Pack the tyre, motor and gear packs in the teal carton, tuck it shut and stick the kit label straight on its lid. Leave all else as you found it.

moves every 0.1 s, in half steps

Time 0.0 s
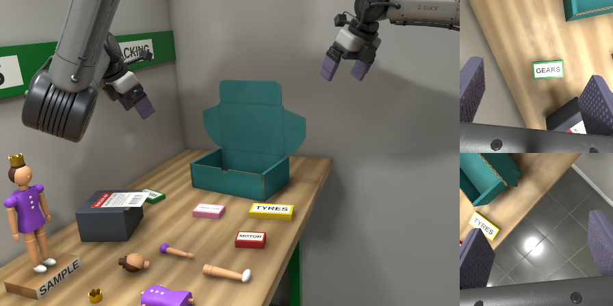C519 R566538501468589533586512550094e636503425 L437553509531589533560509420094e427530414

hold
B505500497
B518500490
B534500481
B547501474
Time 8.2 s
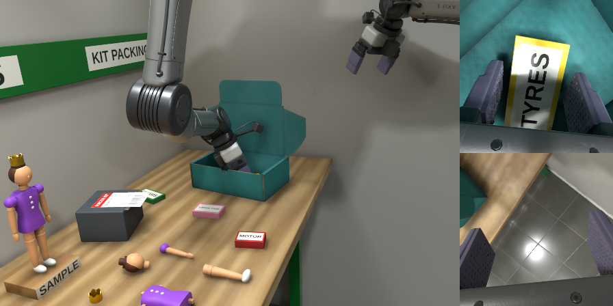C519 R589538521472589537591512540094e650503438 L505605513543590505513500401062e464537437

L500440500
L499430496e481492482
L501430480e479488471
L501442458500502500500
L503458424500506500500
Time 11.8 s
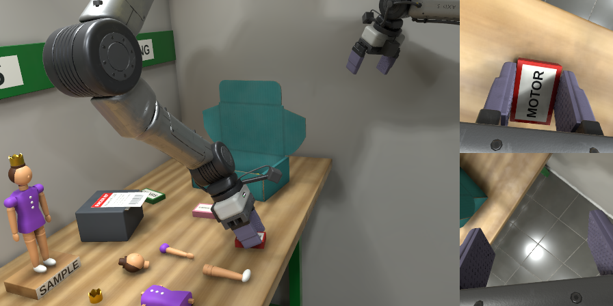C519 R589539521472589537591512540094e650503438 L506609433543590491479500402040e453510390

L500496500500500500496
L500478500
L499458503500500500496
L498448516500494500500
L498446537500488500500
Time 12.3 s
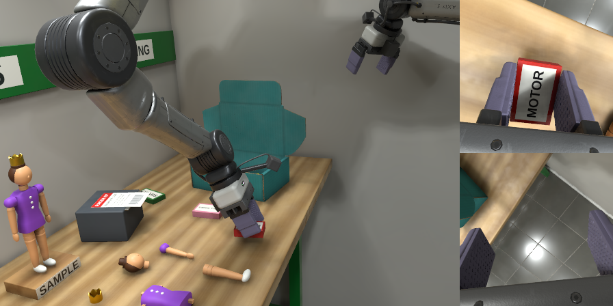C519 R589539521472589537591512540094e650503438 L506602434543590492481500402039e452507387

L496452574500472500500
L495460606500458500500
L495462620500446500500e545530511
L495460623502442499500
L491462621502438499500e557536518
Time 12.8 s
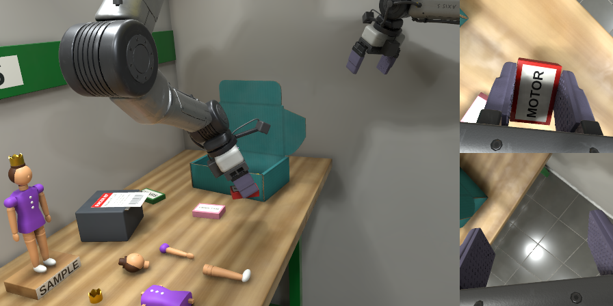C519 R589538521472589537591512540094e650503438 L504591460543590508519500402039e461511388

L492466620500438500500e542542532
L492472623501438502500e526548547
L492478627501440502500e525554560
L492492627500442500500e539558570
L491508625500446500500e558558577
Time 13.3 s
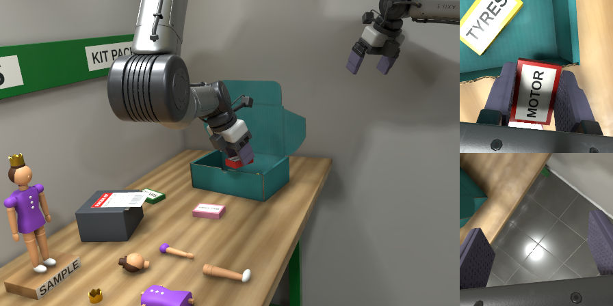C519 R589539521472589537591512540094e650503438 L502584492533590529567500426039e470524401

L491528618500456500500e563554581
L492548601501466502500e551544579
L495566565501480502500
L497574528
L498566504500498500500
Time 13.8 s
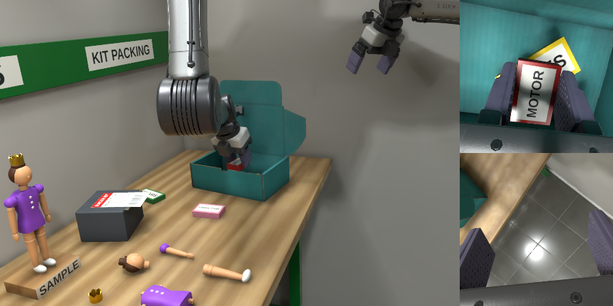C519 R589538521472589537591512540094e650503438 L501597514524590537584500446039e481534419

L497548499500500500513
L499526498
L499510498
hold
hold
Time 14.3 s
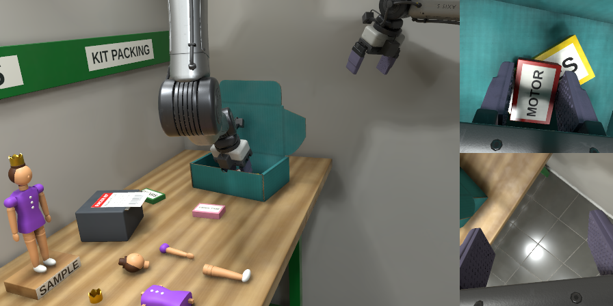C519 R589538521472589537591512540094e650503438 L500604514524590537584500446047e481535421

hold
hold
hold
L500480500
L500458500e497496488
L496442501e492494484
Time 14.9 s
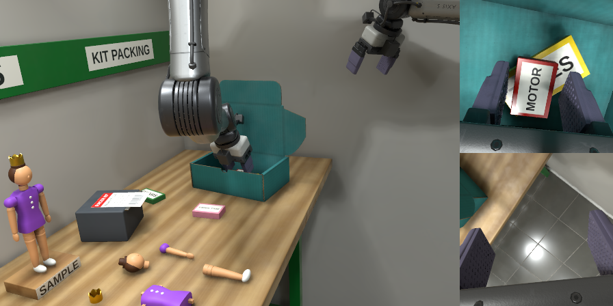C519 R589538521472589537591512540094e650503438 L500600514524590537584500446052e481535419

L484438498500500500503e486492483
L452446493502502499500e462490479
L421458485502504499517e433484477
L395470478502506499500e413478476
L385478477502506499527e404468477
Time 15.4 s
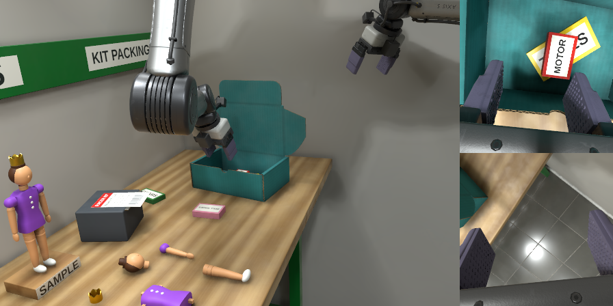C519 R589538521472589537591512540094e650503438 L485587511525589537583500444066e469531414

L384490476503508498500
L383498474503508498518
L382506472503506498500
L383510474503506498500
L392510477502506499500
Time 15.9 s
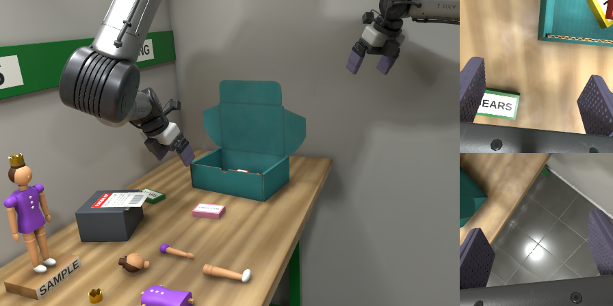C519 R589539521472589536591512540094e650503438 L455587504529588538579500439093e445521409

L408506479502504499500
L439512487
L468520495500502500500
L491516501
L498506501
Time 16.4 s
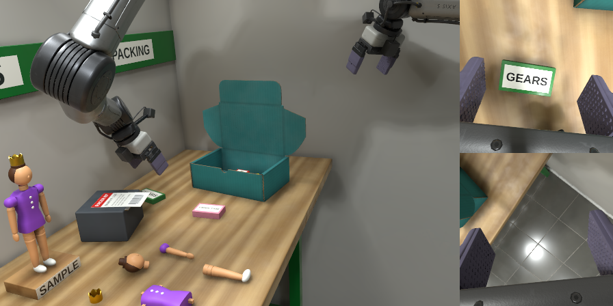C519 R589538521472589537591512540094e650503438 L440590502531587538577500437093e437516410

hold
hold
hold
hold
L498520501
L498542501
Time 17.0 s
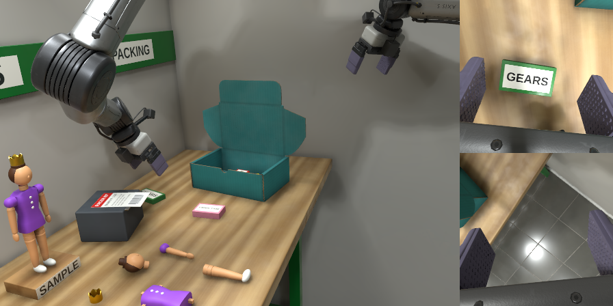C519 R589538521472589537591512540094e650503438 L440591501531587537577500437093e438517411

L498562501
L496572501500500500496
L497568499
L499552498
L499528498
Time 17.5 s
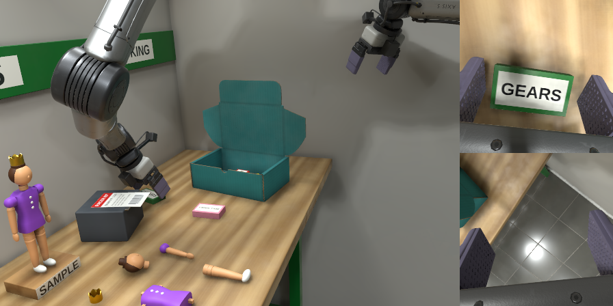C519 R589538521472589537591512540094e650503438 L440608501531587537577500437093e441522418

hold
L498500501500500500496
hold
L500500500500500500496
hold
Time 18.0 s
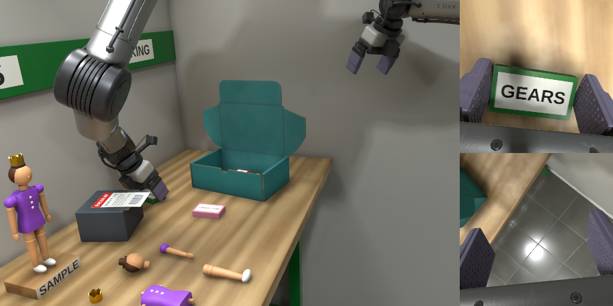C519 R589538521472589537591512540094e650503438 L439609502531587537577500437081e441523418

L500500500500500500496
hold
hold
L500480500500500500496
L503460501e487484480
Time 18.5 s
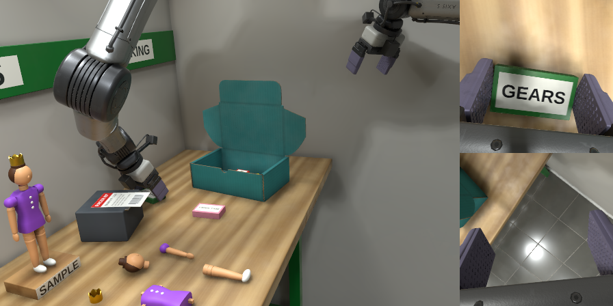C519 R589538521472589537591512540094e650503438 L440608502531587538577500437079e441522418

L513446501500498500506e490482473
L530442506
L563440512500498500500
L588444517500496500500
L601444522500494500500
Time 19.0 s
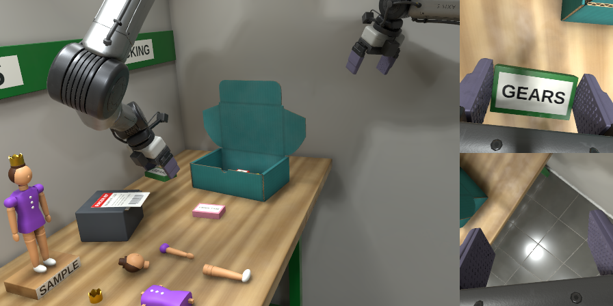C519 R589539521472589537591512540094e650503438 L451593504530588538579500438078e444521411

L604448523500494500500
L607458525500494500500
L610474526500492500500
L613492526502492499500
L613510526502494499500e587530520
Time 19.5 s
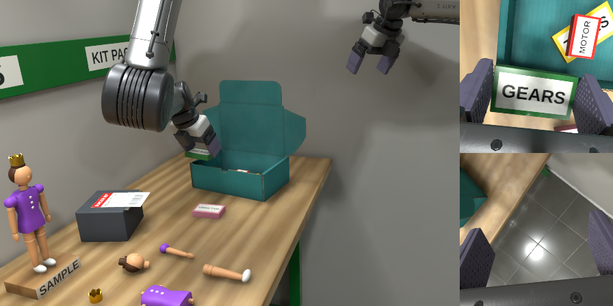C519 R589538521472589537591512540094e650503438 L479584510527588540583501444078e464529411

L607526521499496498500e581526521
L596536519499496498500e576520522
L569546510e555514519
L539554505e531508515
L513552501e510506512
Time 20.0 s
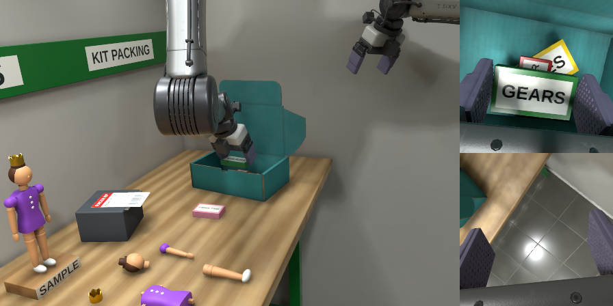C519 R589538521472589537591512540094e650503438 L500594514527587541584500446078e480534417

L503540501501500502514e502504511
L497522499
L497508499
hold
hold
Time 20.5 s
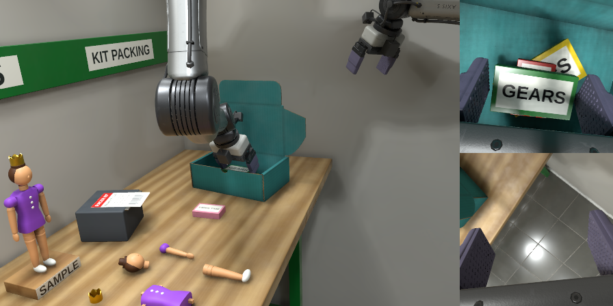C519 R589538521472589537591512540094e650503438 L500600514526587541584500446090e480534418

hold
hold
hold
R492510498502490506500 L500480500
R481522493503478512492 L497460499
R469538489507464522500 L486456500498500501500
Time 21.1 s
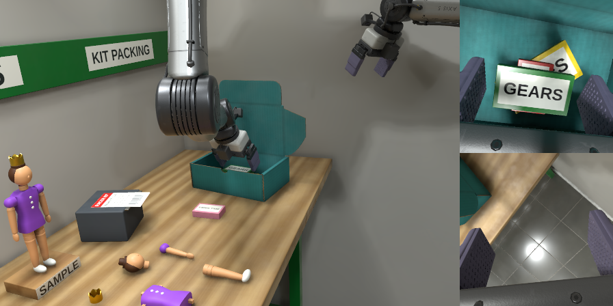C519 R587541520466587535587515547094e650504437 L500596515526587541584500446092e481534417

R460548486514454529479 L467464505495500503468
R455556486523452535500 L435466514487500509500e458506523
R454554487531456537466 L408464520477500513460e441510541
R452554488541466538500 L397470529475500516460e436512559
R453554490549478535462 L406480535477500515460e443510566
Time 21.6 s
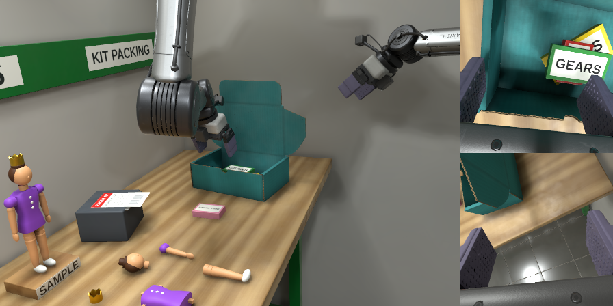C519 R577553517433567531559523578091e645513430 L485587517520593531584500446092e470535424

R457562490554492527500 L434494531483500511500e459506558
R457566490550504518500 L460500524490500507460
R462556486534508509500 L483504511495500503460
R470534486518506502500
R484514494508502502500
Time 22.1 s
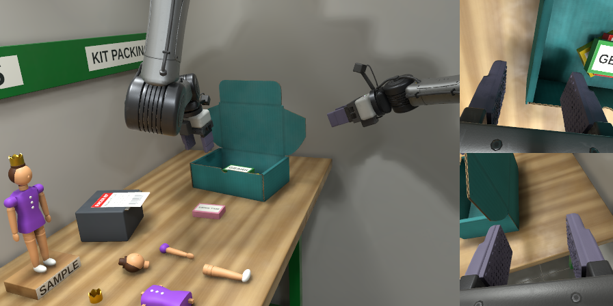C519 R565568514422538550554501584056e629528418 L473586523513597520584500446052e464536433

R493506497503500501500
hold
hold
hold
hold
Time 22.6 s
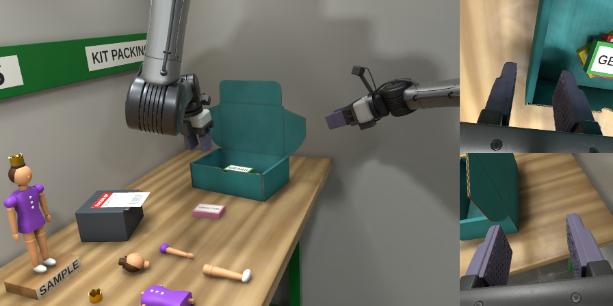C519 R564569514422537550554500584056e628528417 L473586523513597520584500446038e464536432

L500516500500500500490
L498532501
L499546503
L498552504
L499548503
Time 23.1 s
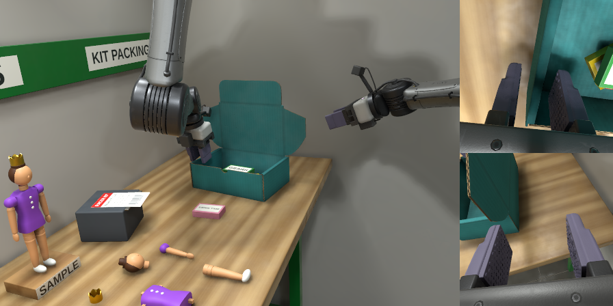C519 R564569514422537550554500584056e628528417 L472596524513597520584500446028e465537434

L498538501500502500477
L498520501
L498506501
hold
hold
L509500496e499500496
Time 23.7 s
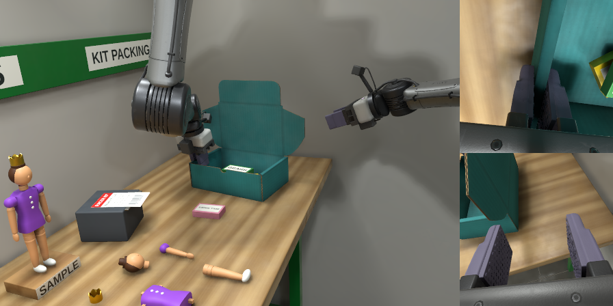C519 R564569514422537550554500584056e628528417 L472600524513597520584500445009e466537435

L521500491500498500500e506500491
L533500485
L542500480
L546500479
L545500480
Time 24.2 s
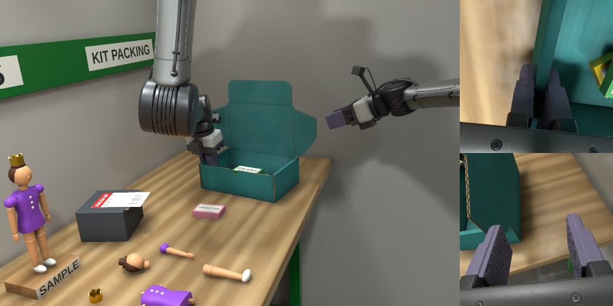C519 R564569514422537550554500584056e628528417 L481600520513597520584500446009e471537431

L537500483
L527500487
L514500493
hold
hold
hold
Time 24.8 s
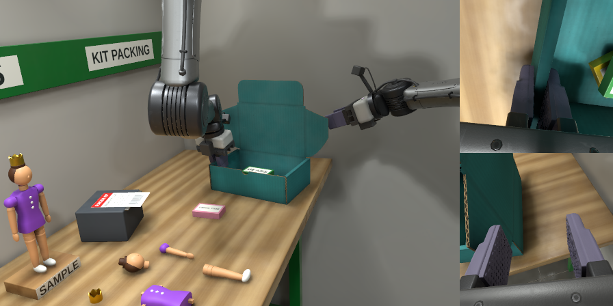C519 R564569514422537550554500584056e628528417 L487600518513597520584500446009e475537429

R490500488
R475500473
R463500462
R459500460
R451500465
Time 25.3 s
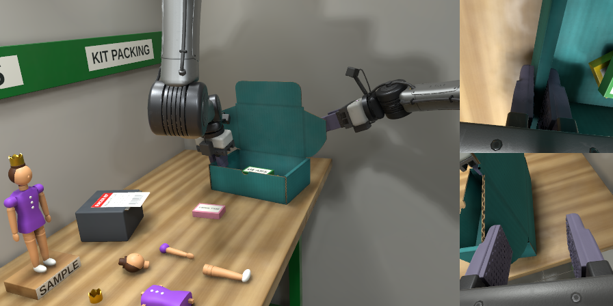C519 R558569507422538550554500584056e629529413 L487600518513597520584500446009e475537429

R444500477
R438500493
R438500512
R445500529
R451500539500500500460
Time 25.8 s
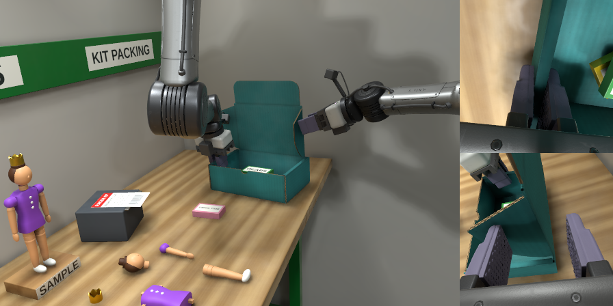C519 R544569506422537550554500584056e622531416 L486600518513597520584500446009e474537429

R460500541500500500460
R469500537500500500460
R485500524
hold
R501500502499502498460
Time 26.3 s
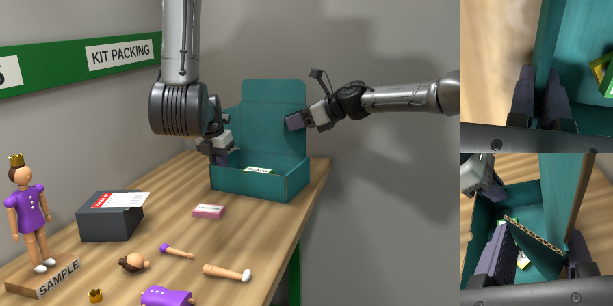C519 R537569514421537550553500585043e616532423 L487600518513597520584500446009e475537429

hold
R500500500500500500500
L502500499500500500500
hold
R500502500500500500497
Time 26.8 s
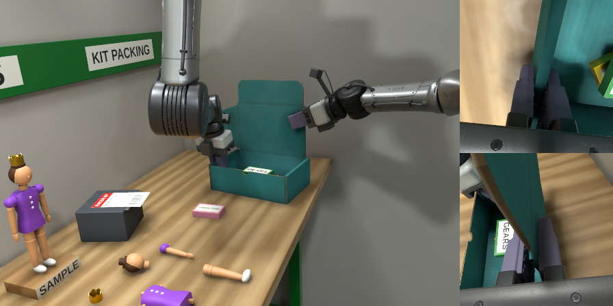C519 R537569514422537549553500585009e616532424 L487600518513597520584500446009e475537429

hold
hold
R500502500500502500500 L500500500500500500521
hold
hold
hold
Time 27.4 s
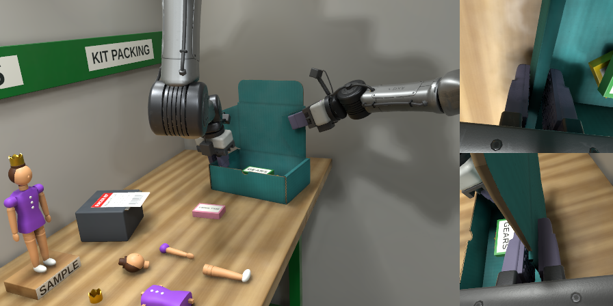C519 R537569514421537549553500585008e616532424 L487600518513597520584500446021e475537429

hold
hold
L500496500
L500478500
L500458500e491498494
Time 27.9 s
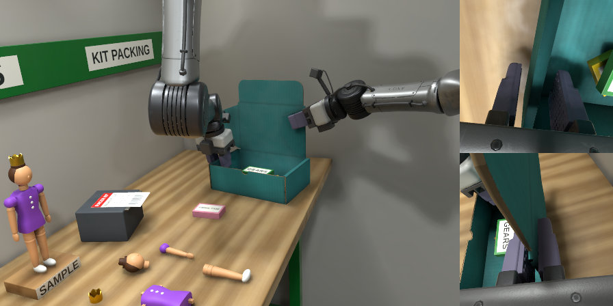C519 R537569514422537550553500585008e616532424 L487599518513597520584500446030e475537428

L499438503e487498494
L497424509499502498500
L493410529498508494500
L492402550498516489490
L493398567496524483500e457508588
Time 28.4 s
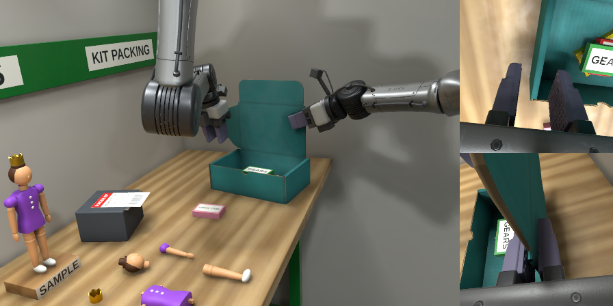C519 R537569514422537550554500584008e616532424 L486577523518597519581496442030e470538433

L497398572495530477479e454504604
L505406580494536473500e462500621
L521420587496540469477
L540454591499542465500
L555492584500538467500
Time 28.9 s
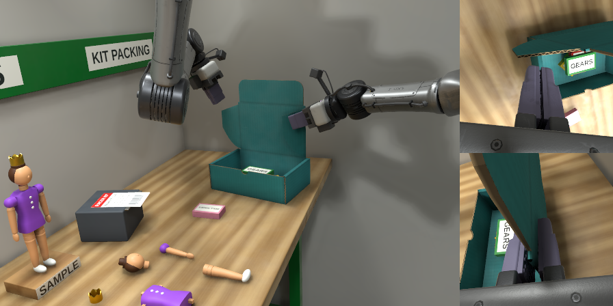C519 R537569514422537550554500584008e616532423 L488556542542590507558479422000e463537463

L559532557501528473500
L552552528502520482500
L531552504501510490500
L506536491
L477520477502500499500
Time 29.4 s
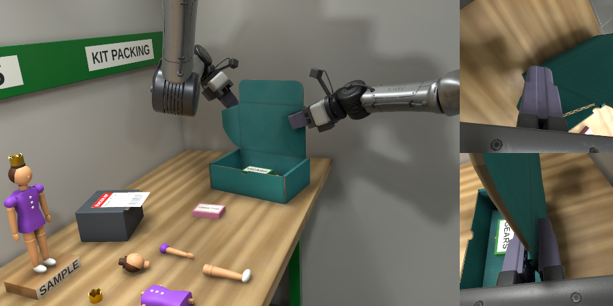C519 R537569514422537550554500584008e616532423 L499565552559581497537470412000e468537472

L460510464
L458506454
L465508446
L469514441
L473520441
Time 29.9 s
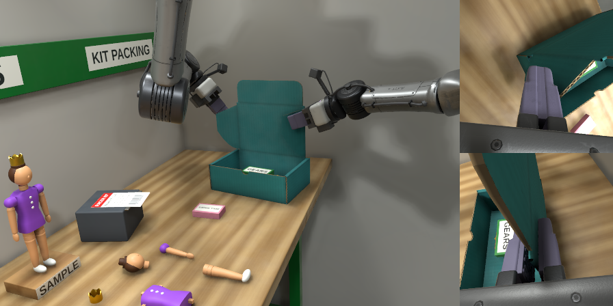C519 R537569513421537549553499585008e616532424 L490567541559581498537471411000e462537460

L483522437
L500516438
L517510446
R503502501502504499500 L525506457
R497502495508504495500 L516508470508500495500
